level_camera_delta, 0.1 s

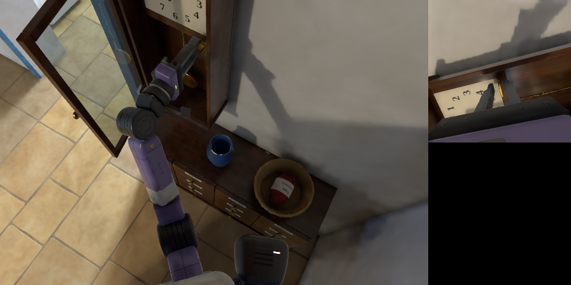R -41 677 552, 51 0 86, -2 100 1, 29. Camera 2191, 1 92 38, 100 -2 0

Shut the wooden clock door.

R492500488498500498500
